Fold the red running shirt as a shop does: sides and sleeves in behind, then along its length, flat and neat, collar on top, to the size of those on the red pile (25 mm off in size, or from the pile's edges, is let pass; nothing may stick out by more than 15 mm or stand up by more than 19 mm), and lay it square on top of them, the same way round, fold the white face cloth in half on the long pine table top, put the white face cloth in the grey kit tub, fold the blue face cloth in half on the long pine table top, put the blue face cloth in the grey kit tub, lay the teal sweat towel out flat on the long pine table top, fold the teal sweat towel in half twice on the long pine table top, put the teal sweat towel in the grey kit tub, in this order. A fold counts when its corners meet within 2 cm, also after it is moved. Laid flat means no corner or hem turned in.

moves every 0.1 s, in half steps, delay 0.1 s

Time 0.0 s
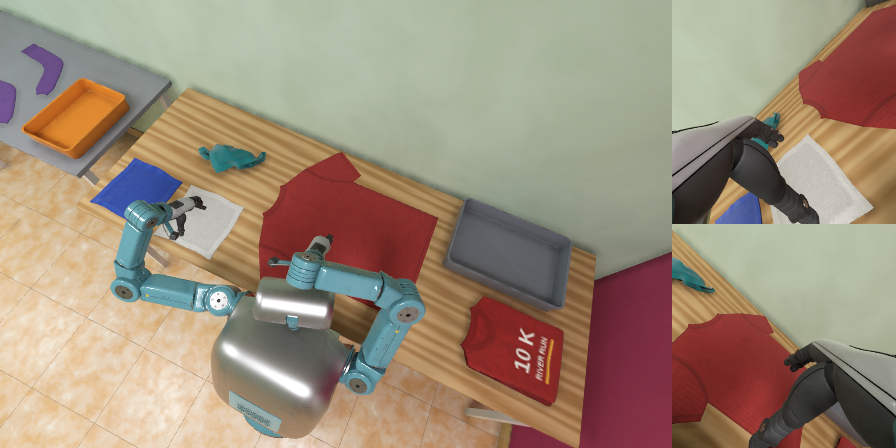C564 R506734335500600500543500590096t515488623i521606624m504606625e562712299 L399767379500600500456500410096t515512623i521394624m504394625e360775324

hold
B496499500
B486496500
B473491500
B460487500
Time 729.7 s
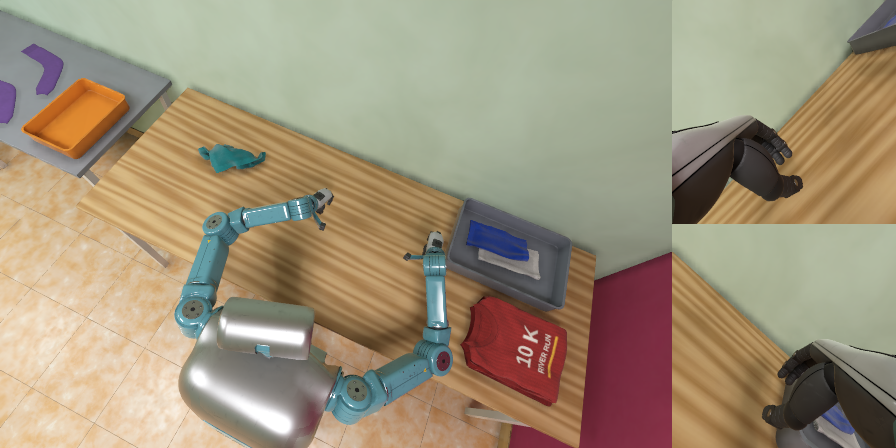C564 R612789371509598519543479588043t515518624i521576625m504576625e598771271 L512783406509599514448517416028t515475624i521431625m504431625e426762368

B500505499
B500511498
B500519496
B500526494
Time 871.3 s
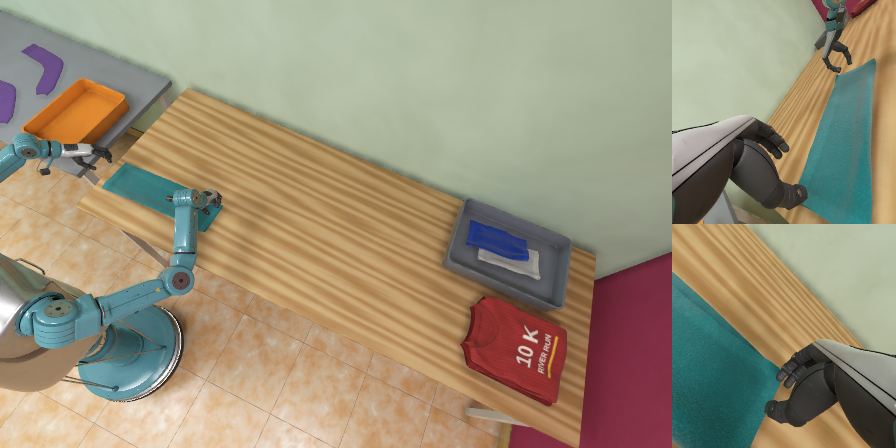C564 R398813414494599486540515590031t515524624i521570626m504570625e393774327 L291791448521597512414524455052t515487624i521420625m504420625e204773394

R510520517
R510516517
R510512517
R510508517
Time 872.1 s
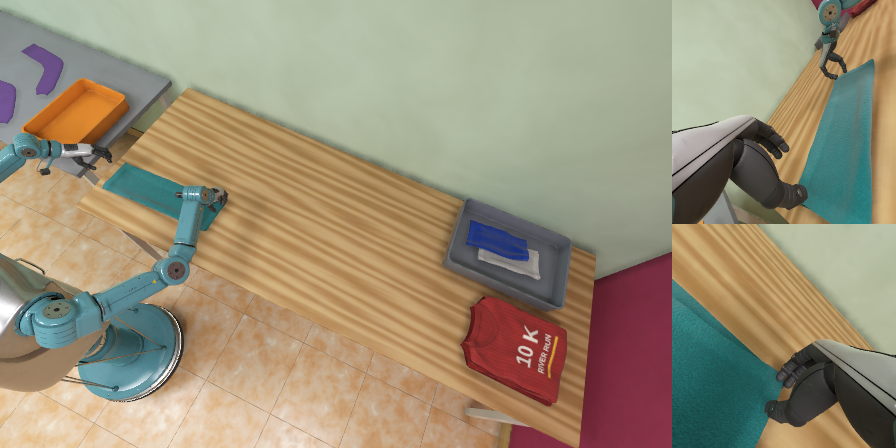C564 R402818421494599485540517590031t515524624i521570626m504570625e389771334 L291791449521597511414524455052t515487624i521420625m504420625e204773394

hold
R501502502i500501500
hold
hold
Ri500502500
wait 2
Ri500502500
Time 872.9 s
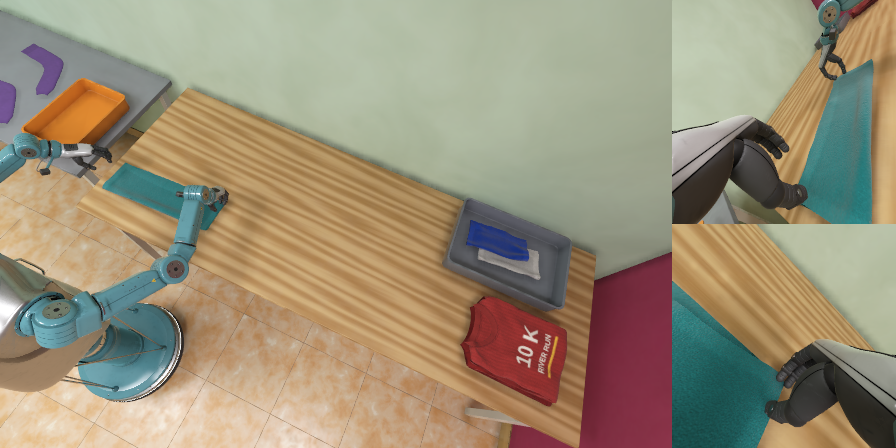C564 R403819421494599485540516590030t515524624i521569625m504570625e388771335 L291791448522597511414524455052t515487624i521420625m504420625e204773394

hold
Ri500503500
Ri500503501
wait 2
R501498502
R503496501
R503490501503500501500i500501500
R503482501
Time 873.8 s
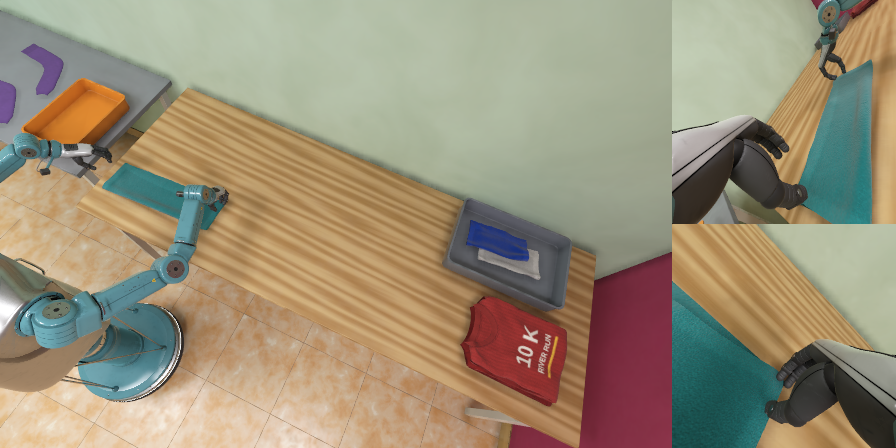C564 R403819421494599485540517590031t515524624i521571626m504570625e388771335 L291791449522597511414524455052t515487624i521420625m504420625e204773394

R502476499503500498500i500499500
R503470498505500497500
R506466491510498497500
R510464482515496493500i500499500
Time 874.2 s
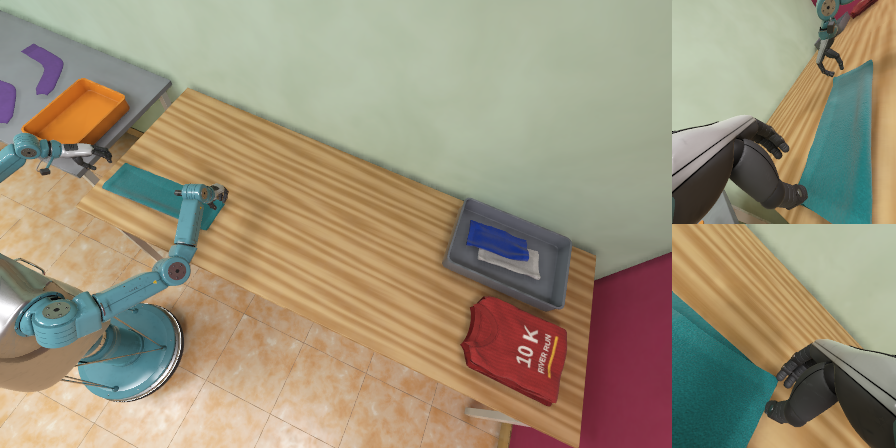C564 R404813421495599489540512591031t515524624i521571626m504570625e390770333 L291791449522597511414524455052t515487624i521420625m504420625e204773394

R517462471516494492500
R526458461517494494500e543506436
R534456449517494494500
R541456440517494494500
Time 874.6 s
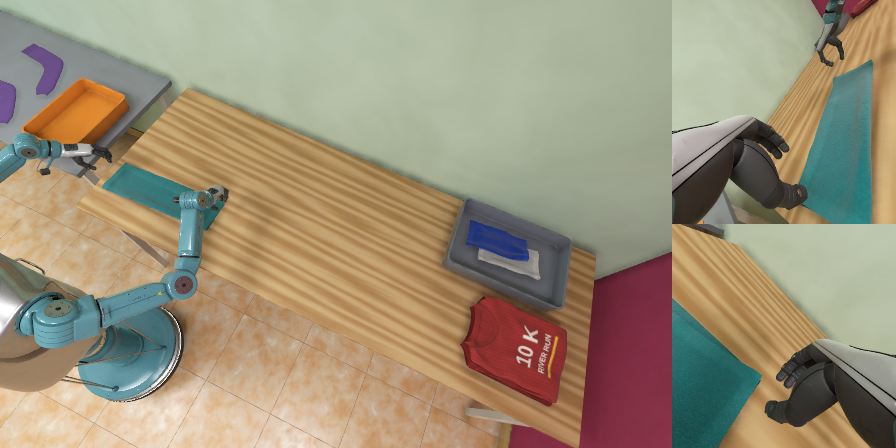C564 R408804415501600501537499593031t515524624i521570626m504570625e397772323 L291791449522597511414524455052t515487624i521420625m504420625e204773394

R541456440516494495500
R538460444513494494500
R529472459510496497500
R518484472
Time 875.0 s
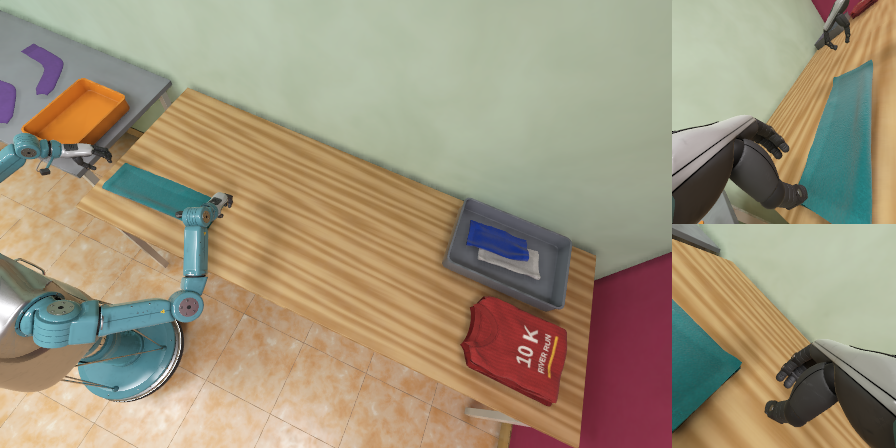C564 R417795403505599512532487594031t515524624i521570626m504570625e406772307 L291791448522597511414524455052t515487624i521420625m504420625e204773394

R507492489
R502498496500500500500
hold
hold
hold
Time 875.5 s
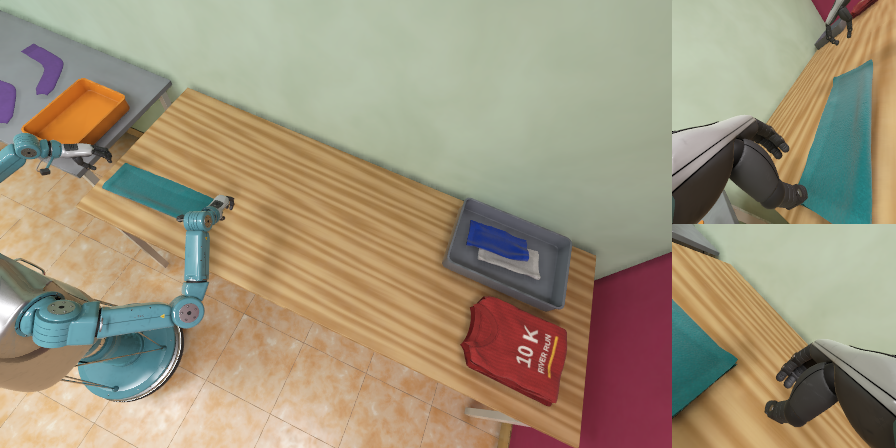C564 R418794401505599514532486594031t515524624i521570626m504570625e407771302 L290791449522597511414524455052t515487624i521420625m504420625e204773394

L497500499 B501500499
L492500495 B503500498
L486500492500498500500 B505500496
L479502489 B507500494
L474500483500496500500 B509500492
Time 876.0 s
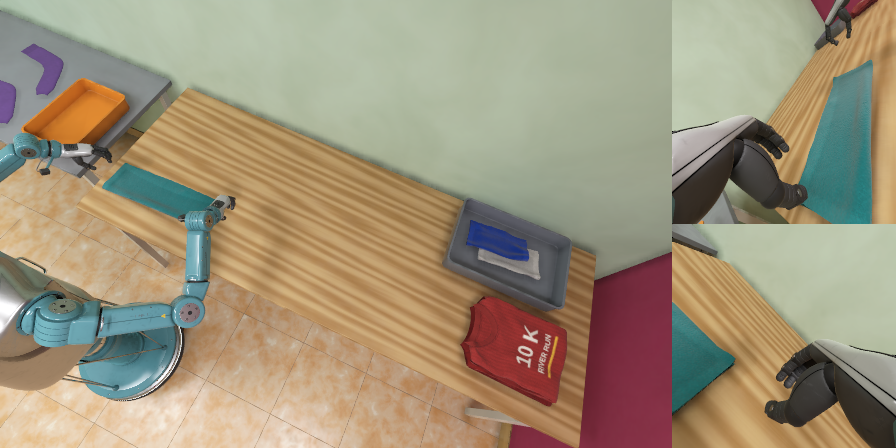C564 R420794401505599514533486593031t515524624i521570626m504570625e408771303 L290791449522597512414524455052t515487624i521420625m504420625e203773394

L469500479500496500500 B511499490
L463500478500496500500 B512499489
L460500477500494500500 B514500488
L457500475500494500500 B515500487
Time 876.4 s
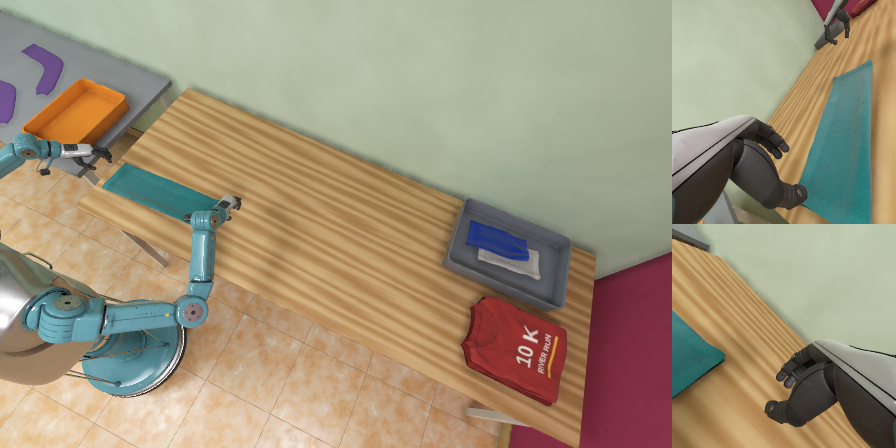C564 R425794401505599513535486592031t515524624i521570626m504570625e410771303 L290791448522597512414525455052t515487624i521420625m504420625e200771397

L457502475500494500500 B515499486
L457502472498494501500 B515499486
L457498472e447462474 B515500486
L457500475500496500500 B514500487
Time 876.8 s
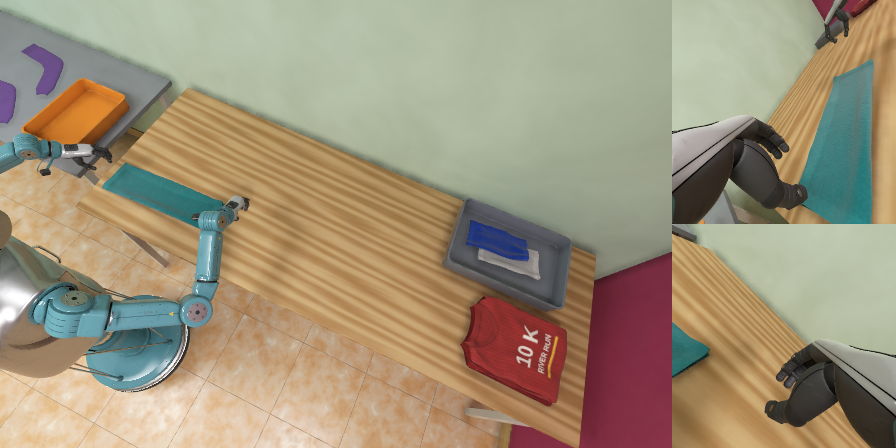C564 R433794401506599513539485591031t515524624i521570626m504570625e414771303 L291791448521597512414524455052t515487624i521420625m504420625e197768401

L460500477500494500500 B513500488
L466500479 B512499490
L471500483500496500500 B511499491
L475502485 B509500492
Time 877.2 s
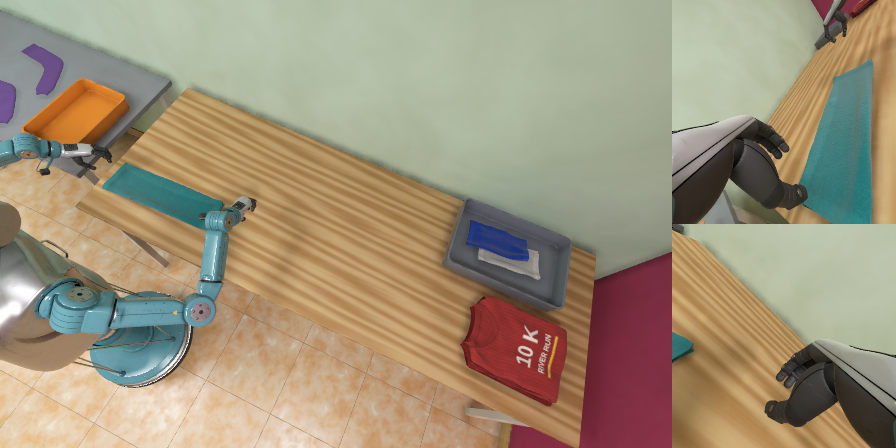C564 R439794401506599513543486589031t515524624i521570626m504570625e416771304 L290791449521597512414524455052t515487624i521420625m504420625e193759404

L481500488500498500500 B506500494
L489500493 B503500497
hold
hold
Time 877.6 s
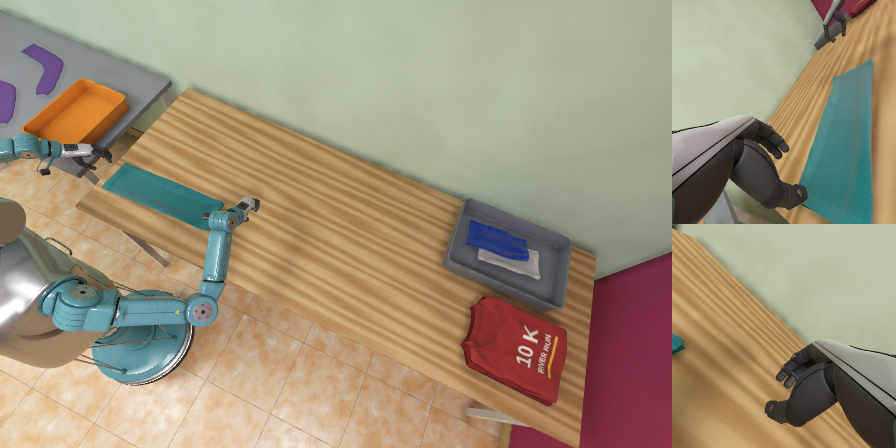C564 R442794400507599513544486589031t515524624i521570626m504570625e418771304 L291791448522597512414525456052t515487624i521420625m504420625e192752406

hold
L500500500 B505500495
B517499483
B532498470
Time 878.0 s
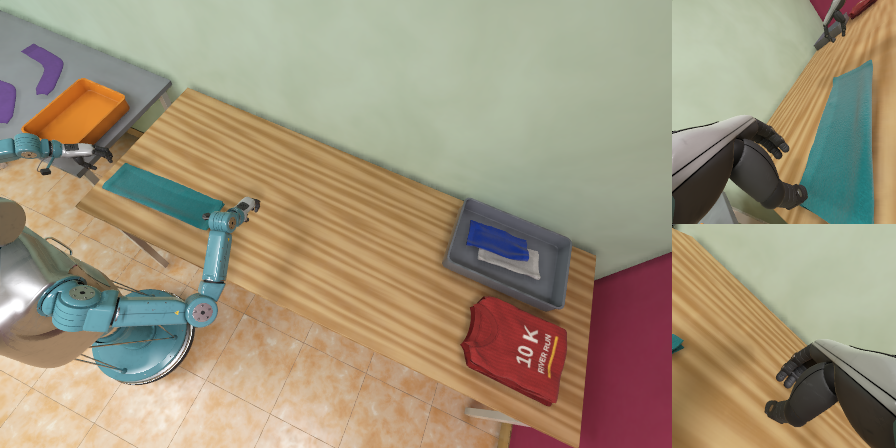C564 R443793400507599513545485588031t515524624i521570626m504570625e418771304 L292791449522597512413525456052t515487624i521420625m504420625e193751407

B540498463
B536498466
B522499479
hold
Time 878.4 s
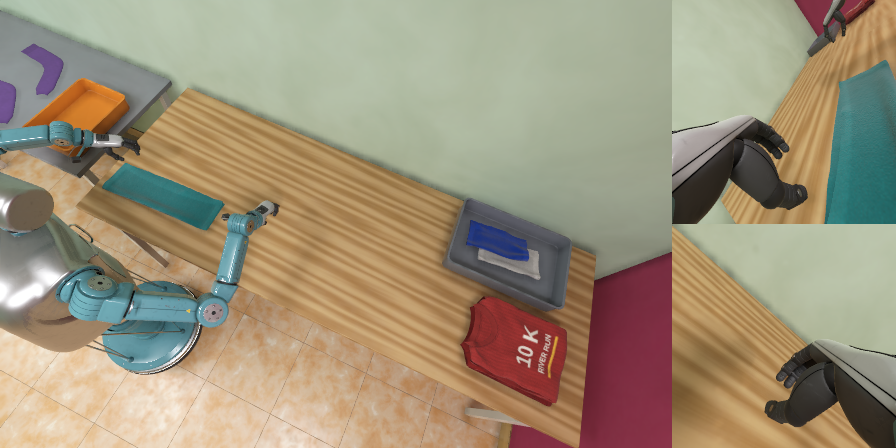C564 R459795397508599512553486584031t515524624i521570626m504570625e425771303 L314792461522597509410524464052t515487624i521420625m504420625e211751428

hold
hold
hold
hold
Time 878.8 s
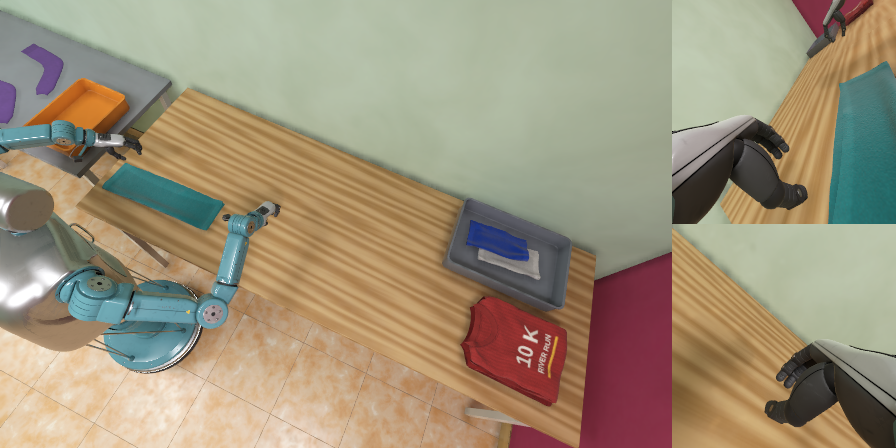C564 R461794396508599512554485583031t515524624i521570626m504570625e426771303 L316791461523597509409525466052t515487624i521420625m504420625e213751430

hold
hold
L498502501t500505501i500495501m500495500
L497502499500502500500t500506501i500494501m500494500
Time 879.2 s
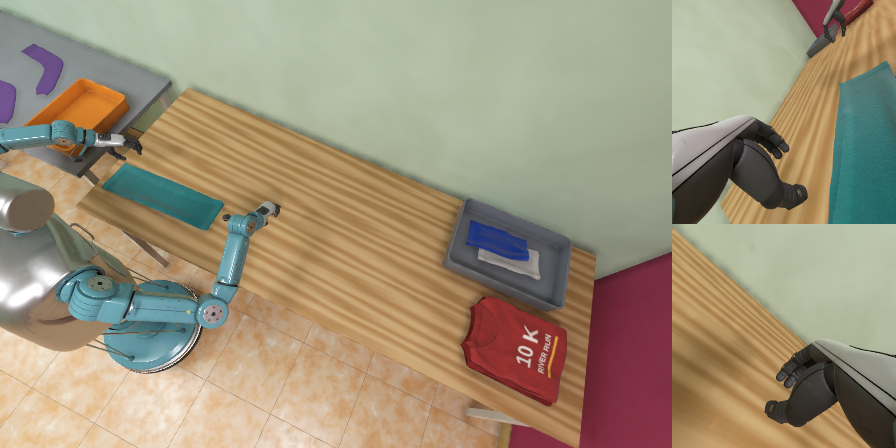C564 R461794396508599512554486583031t515524624i521570626m504570625e426771303 L316791461523597509409525466052t515487624i521420625m504420625e213751430

L493504500500506500500t500505500i500495500
L488506500501508502500
L486510499499510503500
L483512499499514503500
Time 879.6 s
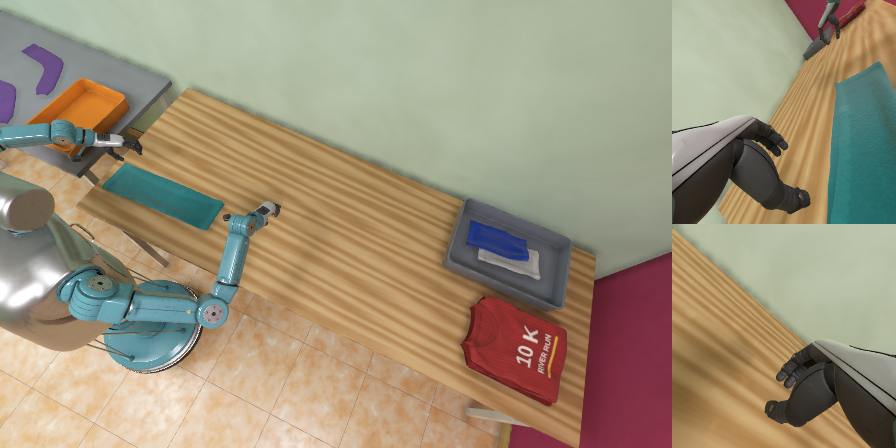C564 R461794396508599512554486583031t515524624i521570626m504570625e426771303 L315792461523597509408524469064t515493624i521414626m504414625e212749430

L478514499499516503500
L474516499499518503500
L474518499499520503500
L472518500499520503500
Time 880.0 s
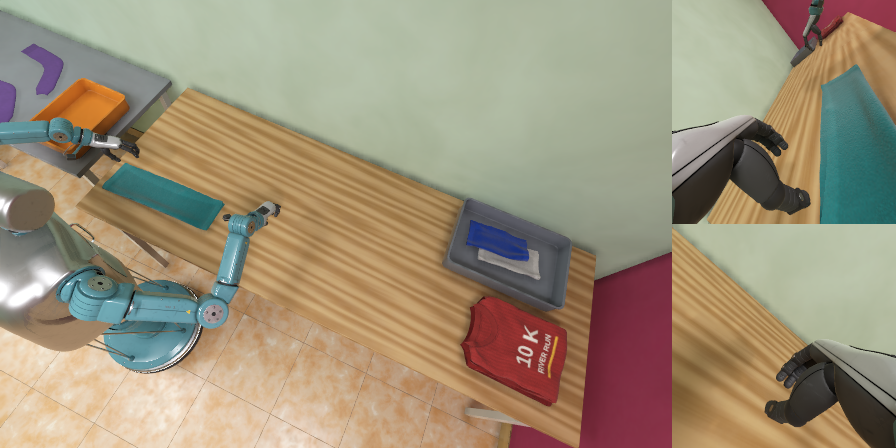C564 R461794396508599512554486583031t515524624i521570626m504570625e426771303 L310795461522597506405522479064t515493624i521414625m504414625e211742429

L472518500499520503500
L473516498499520503500
L473516498499520503500
L474516499502520503500
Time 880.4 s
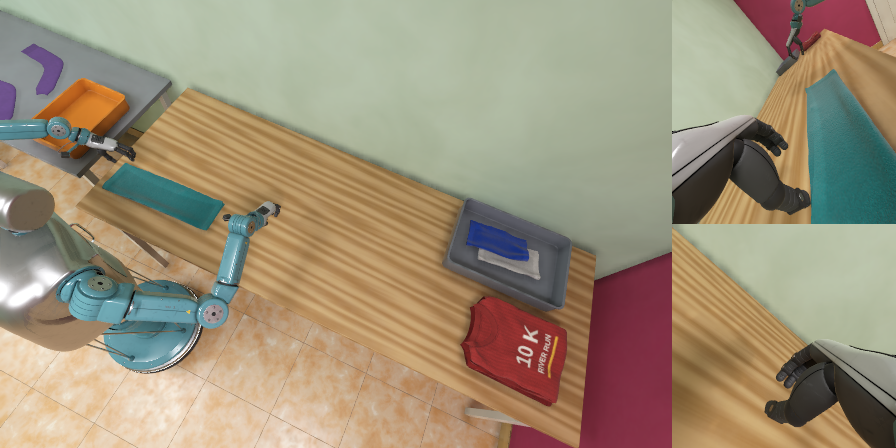C564 R461794396508599512554486583031t515524624i521570626m504570625e426771303 L304799460520598502402520495064t515493624i521414625m504414625e210737429

L474516499501520502500
L473518498499520503500
L471518499499518503500
L474518499500518504500
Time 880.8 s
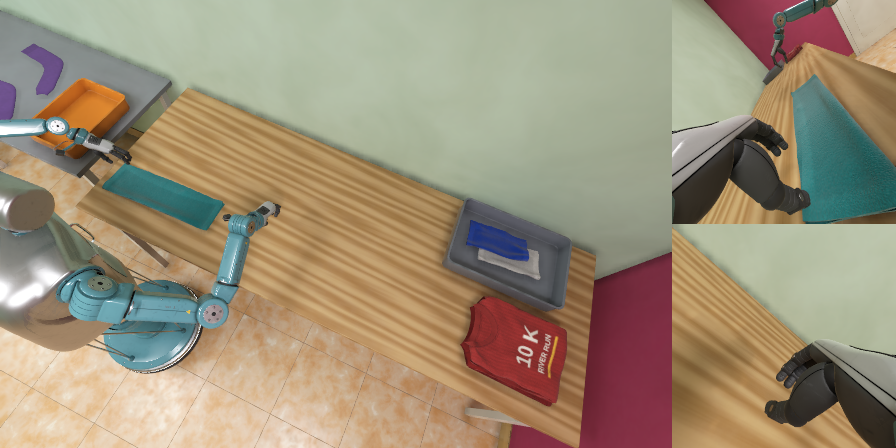C564 R461794396508599512554486583031t515524624i521570626m504570625e426771303 L299802460519598500402519507064t515493624i521414625m504414625e210736429

L474518499500520504500
L474518499499520503500
L473516498499520503500
L473516498500518504500
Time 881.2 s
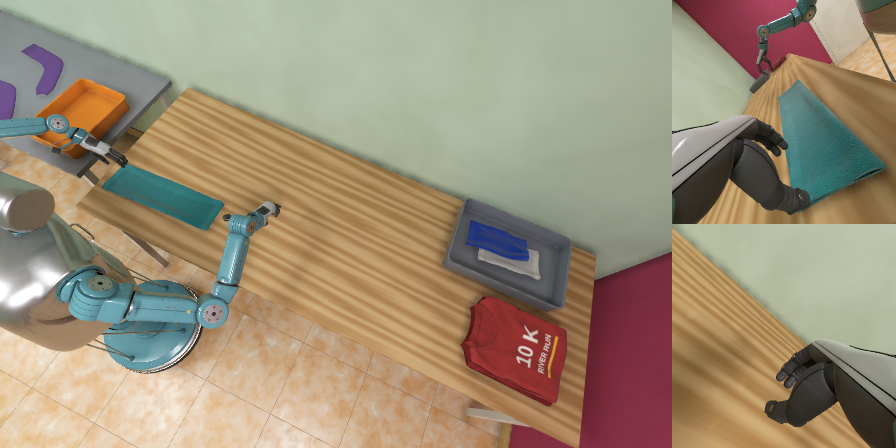C564 R461794396508599512554486583031t515524624i521570626m504570625e426771303 L292807460516599497404517522064t515493624i521414625m504414625e210738429

L476514498500518504500
L479514501499516503500
L484510500500512500500
L488508500501508502500
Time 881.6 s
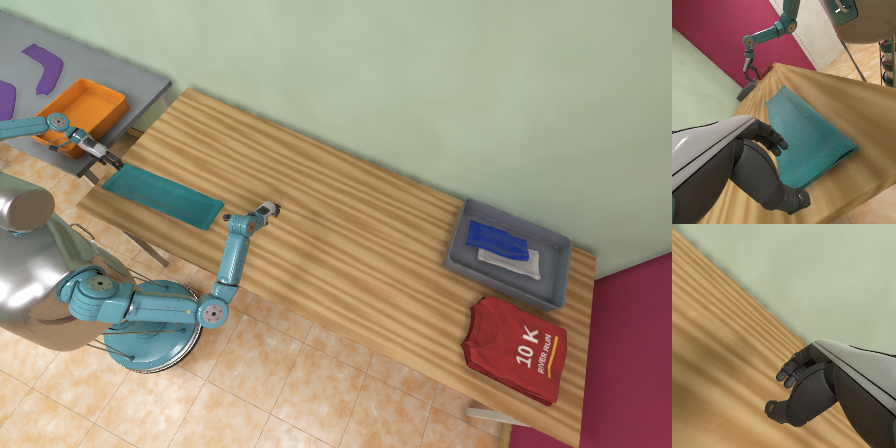C564 R461794396508599512554486583031t515524624i521570626m504570625e426771303 L288809460514599495407515533064t515493624i521414625m504414625e210742429

L493504500501506502500
L496502500
L497502499
hold
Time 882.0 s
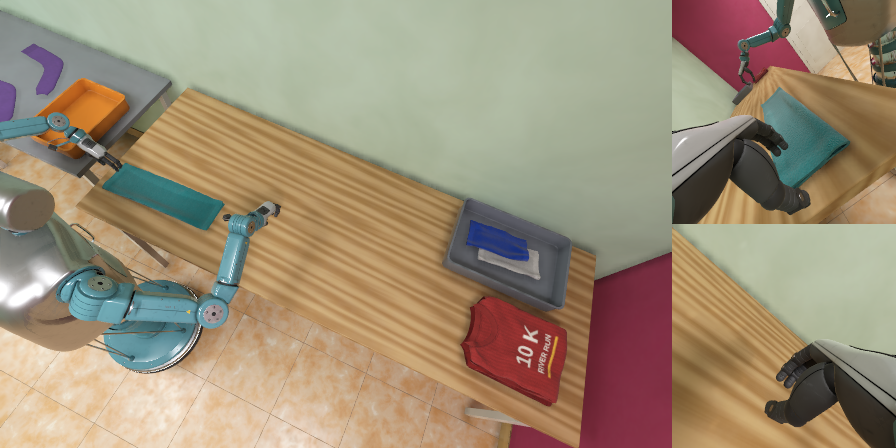C564 R461794396508599512554486583031t515524624i521570626m504570625e426771303 L286811460514599495408514538064t515493624i521414625m504414625e210743429

hold
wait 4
L499498498
hold
L500500500
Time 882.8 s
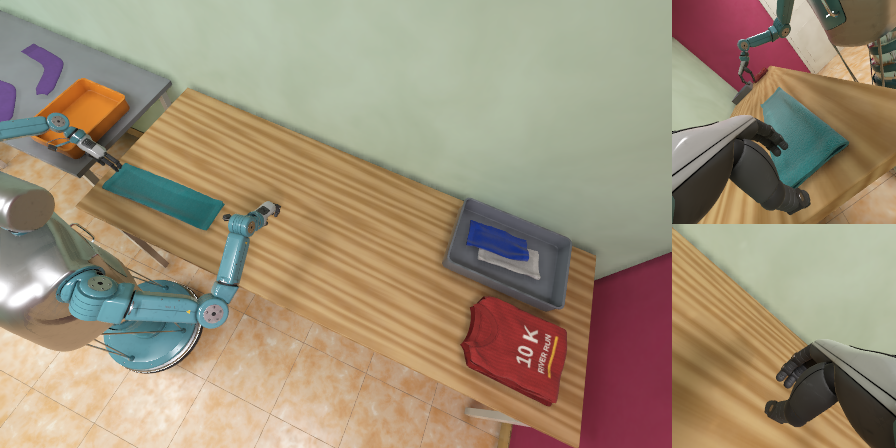C564 R461794396508599512554486583031t515524624i521570626m504570625e426771303 L286811459513599495408514537064t515493624i521414625m504414625e210743429

hold
hold
L498502501t500504500i500496500m500495500
L496504500499500503500
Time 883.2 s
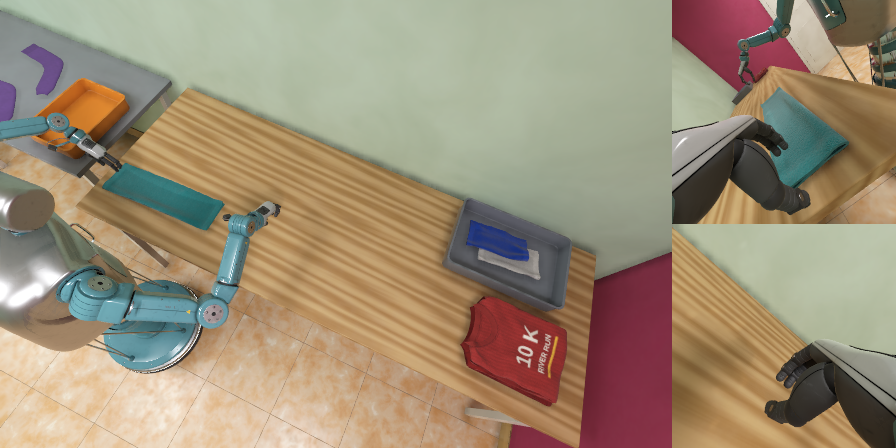C564 R461794396508599512554486583031t515524624i521570626m504570625e426771303 L286811459513599495408514538064t515493624i521414625m504414625e210743429

L494510501500500504500
L490514503500500504500
L489518502500500504500i500499500
L491518501503500505500
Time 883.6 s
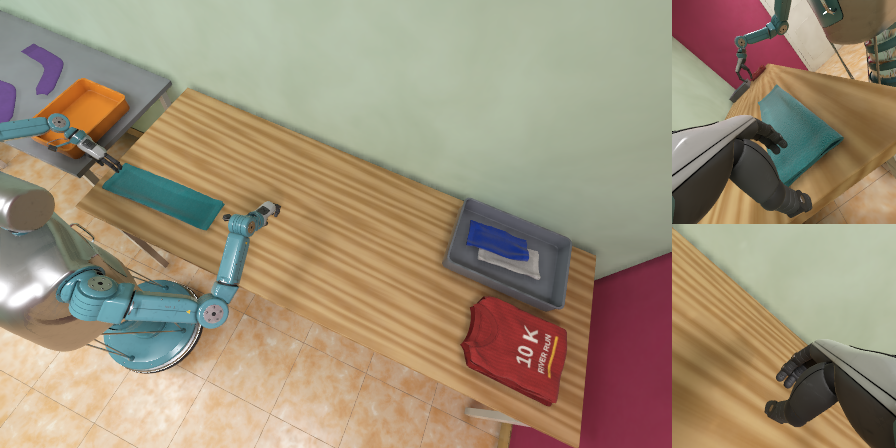C564 R461794396508599512554486583031t515524624i521570626m504570625e426771303 L284813460511599495408512537072t515497624i521410625m504409625e210744429

L496518500503502505500
L498518501
L500518500
L500516500
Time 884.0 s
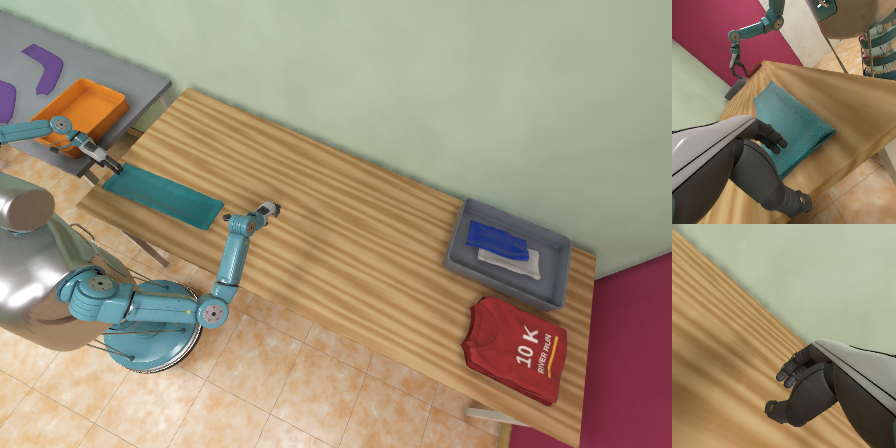C564 R461794396508599512554486583031t515524624i521570626m504570625e426771303 L283816460508600496408509538073t515497624i521409625m504409625e211746428

L500514500
L500514500
L500510500
L500506500
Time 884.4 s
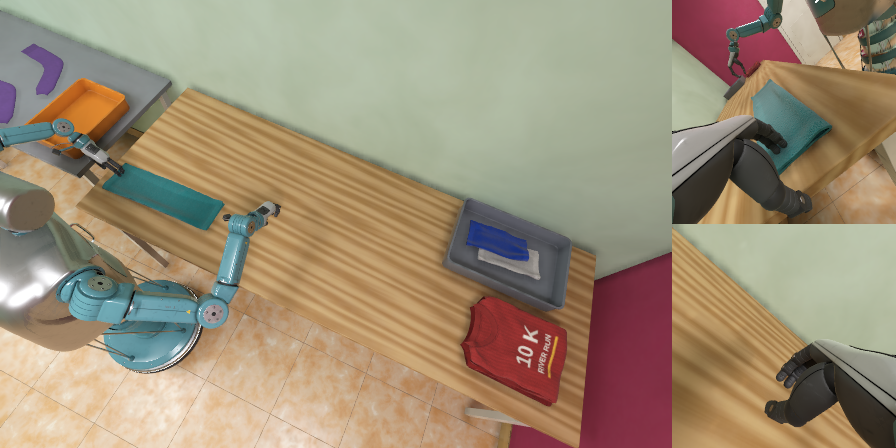C564 R461794396508599512554486583031t515524624i521570626m504570625e426771303 L283820460508600496408509538073t515497624i521409625m504409625e211749428

hold
hold
hold
L497504502498500497500t500494500i500505500m500505500
L492504502495500491500
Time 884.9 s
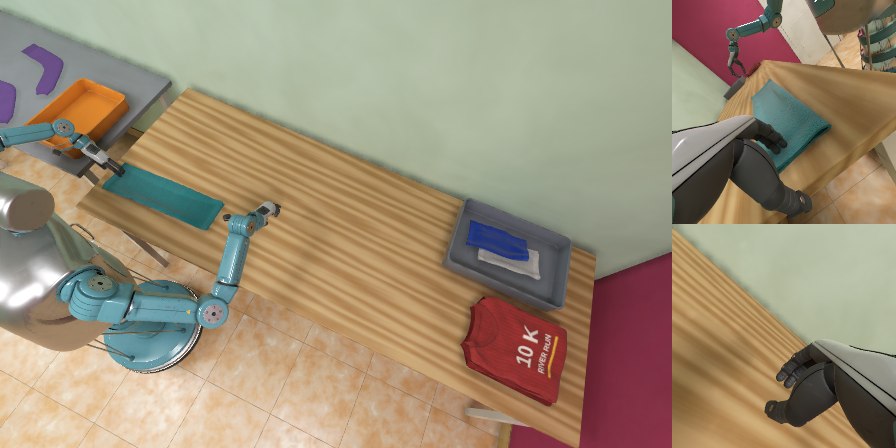C564 R461794396508599512554486583031t515524624i521570626m504570625e426771303 L283820460508600496408509538073t515497624i521409625m504409625e211750428

L489506505494500487500t500494500m500505500
L487506506494500487500t500495500i500505500m500505500
L485506507495500489500t500495500i500505500m500505500
L484504508495500489500t500495500i500505500m500505500
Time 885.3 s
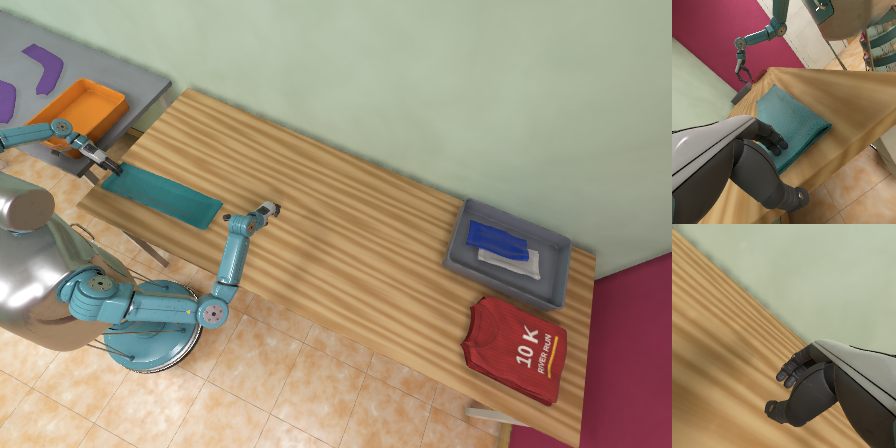C564 R461794396508599512554486583031t515524624i521570626m504570625e426771303 L282821461516598493409518538061t515490624i521414625m504414625e211751427

L481506507495500489500t500496500i500505500m500505500
L479504508495500489500t500496500i500505500m500505500
L479504508494500487500t500496500i500505500m500505500
L479504508494500487500i500505500m500505500
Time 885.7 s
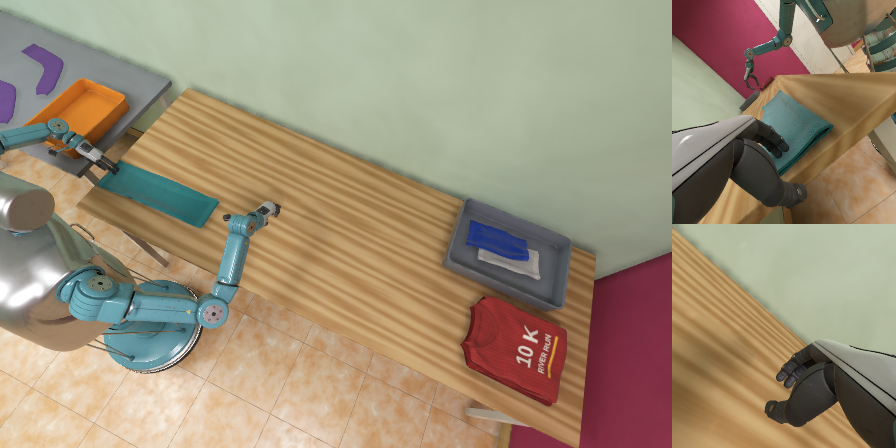C564 R461794396508599512554486583031t515524624i521570626m504570625e426771303 L278822462525596489411527537051t515485624i521419625m504419626e211753426

L482504509495500489500t500497500i500505500m500506500e503512498
L484502508495500489500t500497500i500505500m500506500
L484502508494500487500t500497500i500505500m500506500
L485504507493500488500t500496500i500506500m500506500
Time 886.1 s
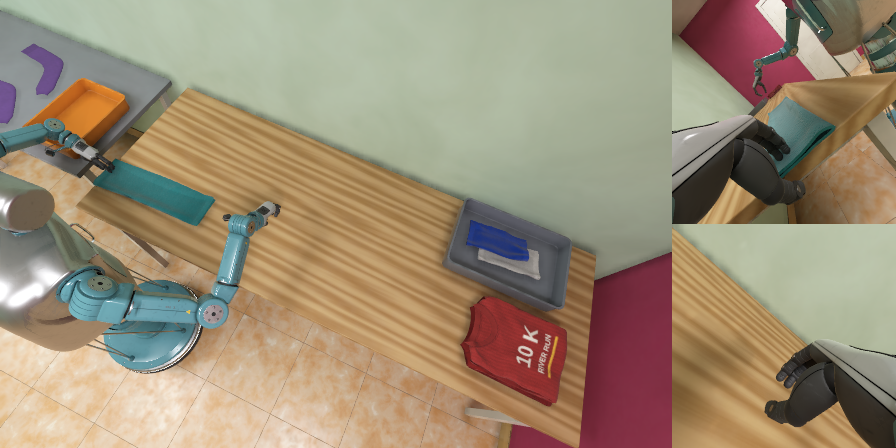C564 R461794396508599512554486583031t515524624i521570626m504570625e426771303 L275822463533593486414536536043t515482624i521423626m504423626e211757426

L489504505494500490500i500506500m500506499
L492502502495500489500t500496500i500506500m500507499
L498500501t500496500i500506500m500506500
L504498500t500496500i500507500m500505500
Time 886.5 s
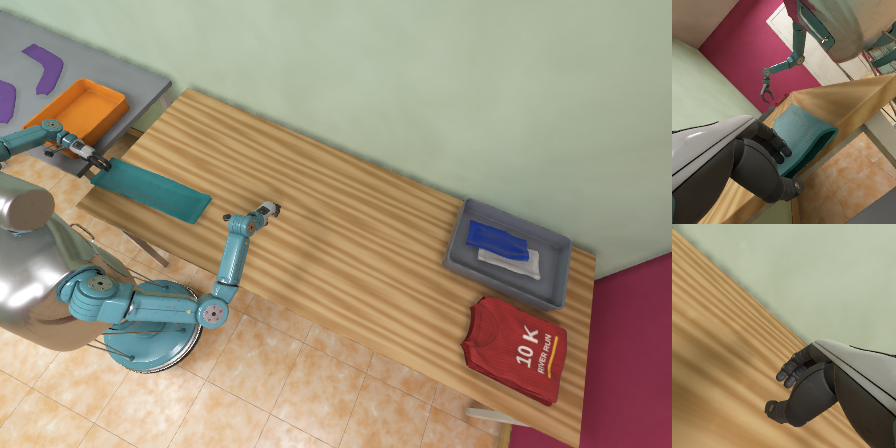C564 R461794396508599512554486583031t515524624i521570626m504570625e426771303 L272822464542589482418546534032t515477624i521430626m504430625e213762425

L506498499t500496500i500507500m500506500
L506498499t500496500i500507499m500506499
L506498499t500496500i500508499m500506499
L503498498t500496500i500507500m500506500
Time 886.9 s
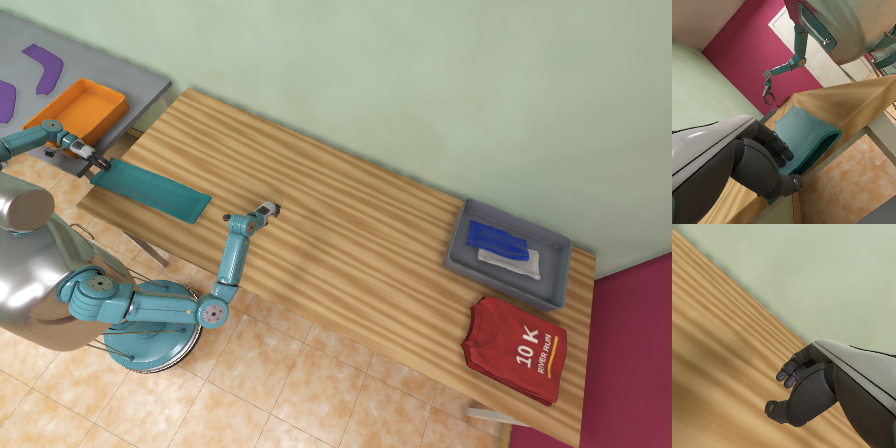C564 R461794396508599512554486583031t515524624i521570626m504570625e426771303 L273822464543588482419547534022t516473624i521436626m504435626e213762425

L503498498t499495500i500506500m500505500
L503498498t499495500i500507499m500505500
L503500498t500495500i500508499m500506500
Lt500495500i500507499m500506500
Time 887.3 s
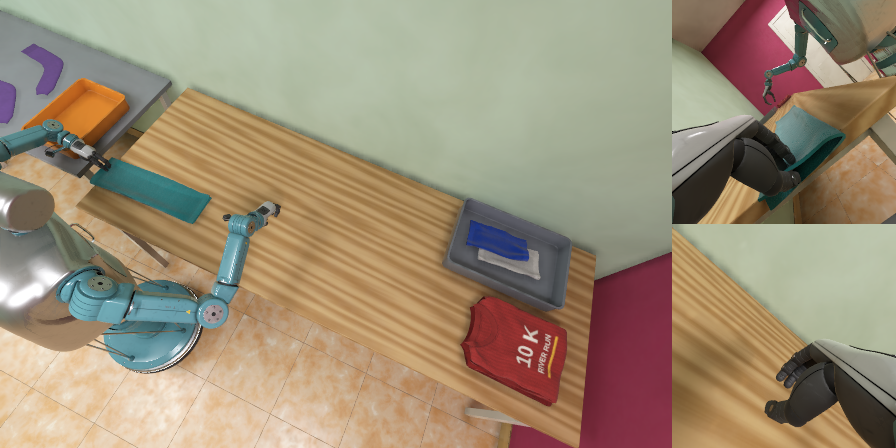C564 R461794396508599512554486583031t515524624i521570626m504570625e426771303 L274821464543588482418547534010t515467624i521444626m504442626e213761425

Lt500495500i500507499m500506500
L500502500t500494500i499507498m500507499
Lt500493500i499505499m500507499
Li499502499m500502498
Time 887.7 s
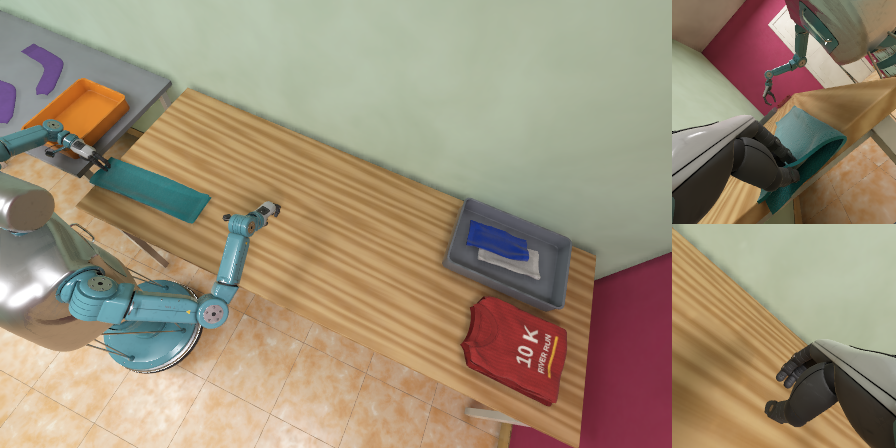C564 R461794396508599512554486583031t515524624i521570626m504570625e426771303 L275820463543588482419547534002t515464625i522448626m504447627e213761425

Lt501485495i499511496m501507497
Lt503474490i498517493m501511495
Lt504467484i497522489m501514493
Lm501513493
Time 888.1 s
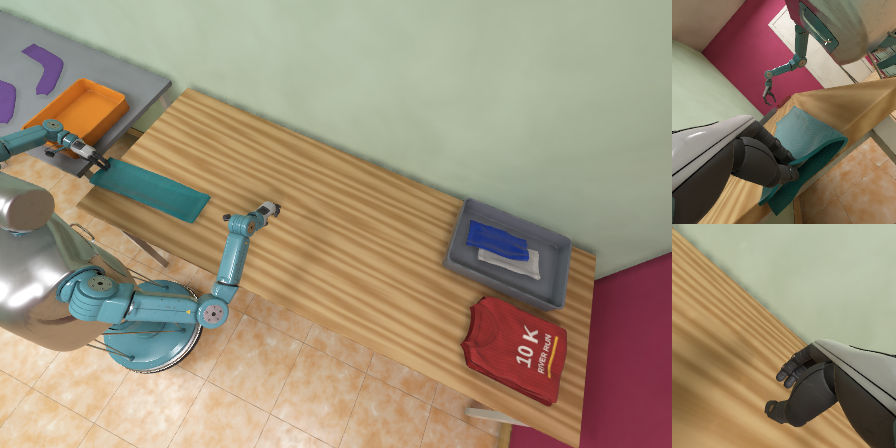C564 R461794396508599512554486583031t515524624i521570626m504570625e426771303 L275820463543588482419547534000t515462626i522451625m504449626e212761425

hold
Lt503468485
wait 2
L497504499501500506500t502477490i498512494m497507495
L495504499506500513500t499504499i500486502m497488500
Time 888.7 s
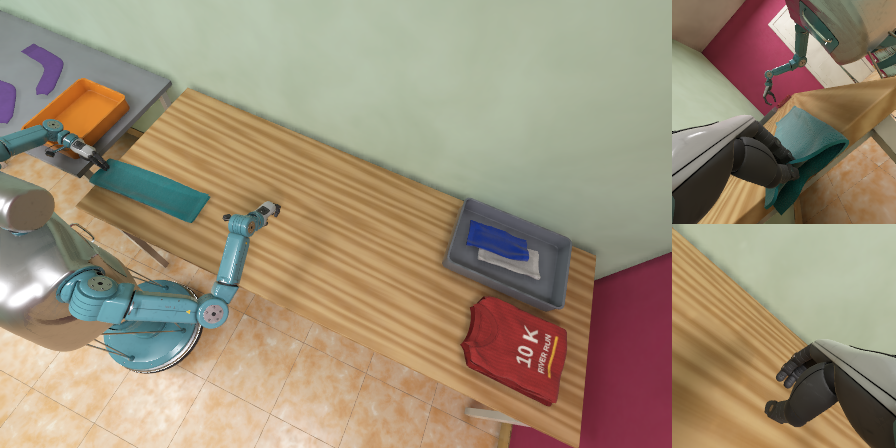C564 R461794396508599512554486583031t515524624i521570626m504570625e426771303 L275820464543588482418547534000t516462625i522451625m508449626e213761425

L496504500507500515500t499529501i500466502m499464501
L497502502505500511500t500535501i499463501m498464500
L497500502501500506500t500533499i498469498m497471498
L495498503502500503500t500517498i499482497m498485497
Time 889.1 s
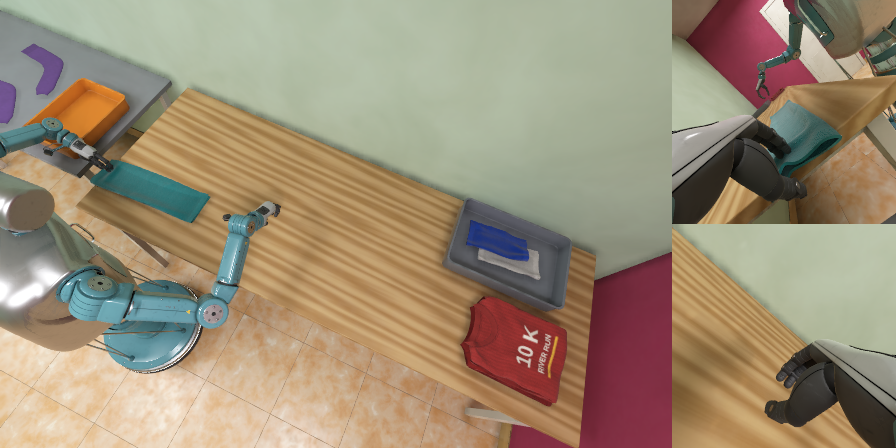C564 R461794396508599512554486583031t515524624i521570626m504570625e426771303 L274821464535592485415538535058t515489626i522417627m505415627e211757425

L495498503502500503500i500493498m499494499
L495498503
L495498503501500502500i500501500
L495498503501500502500
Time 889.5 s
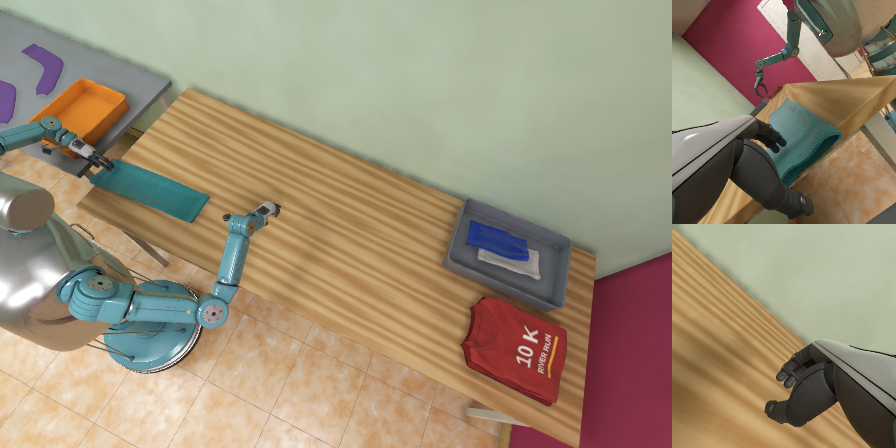C564 R461794396508599512554486583031t515524624i521570626m504570625e426771303 L273821465533593486414536536079t515500625i521406625m504406625e211756426

L495498503500500504500t500499500
L495498503
L495498503501500502500
L495500503
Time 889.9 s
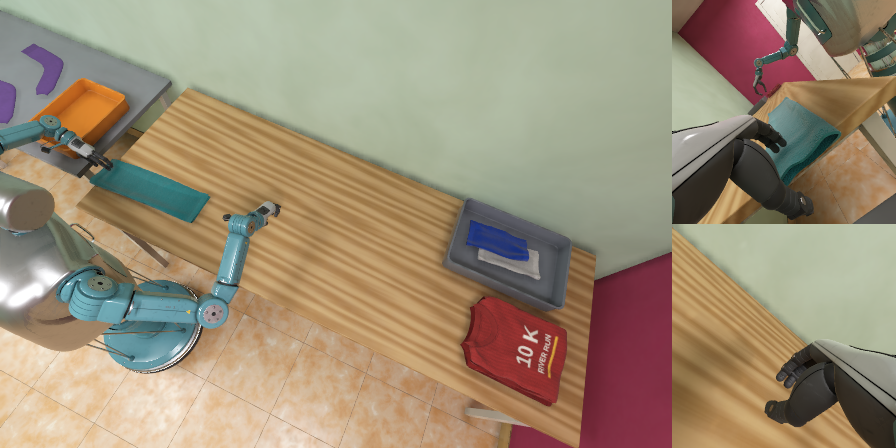C564 R461794396508599512554486583031t515524624i521570626m504570625e426771303 L271820465531594486413534536078t515500624i521407625m504406625e211755426

L495500503
L495498503501500502500
L498498501502500503500
L502500499501500506500
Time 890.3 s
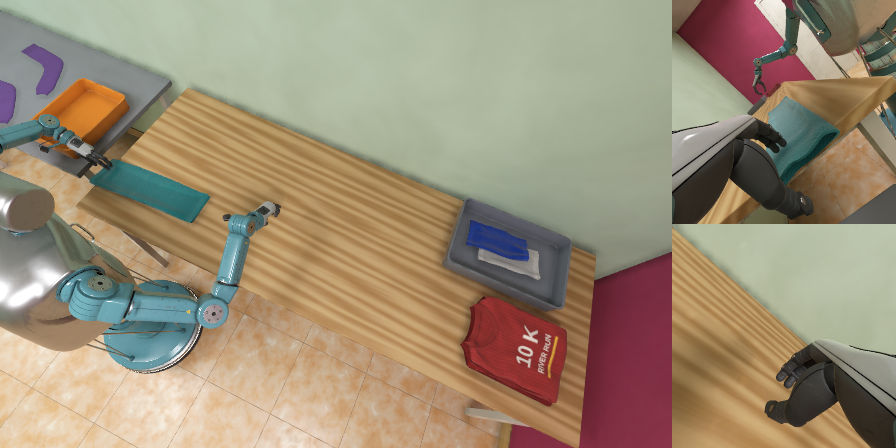C564 R461794396508599512554486583031t515524624i521570626m504570625e426771303 L270820466530594487413533536078t515500624i521407625m504406625e211754426

L505500497501500506500
L508500498503500505500
L508500498503500505500
L508500498
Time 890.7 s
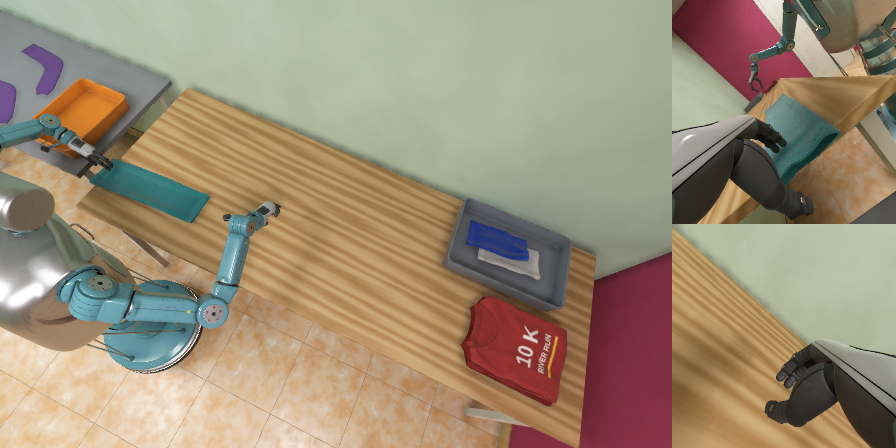C564 R461794396508599512554486583031t515524624i521570626m504570625e426771303 L271820466527596489412529537078t515500624i521407625m504406625e210752426

L508500498500500504500
L508500498501500506500
L508500498
L507500496502500503500
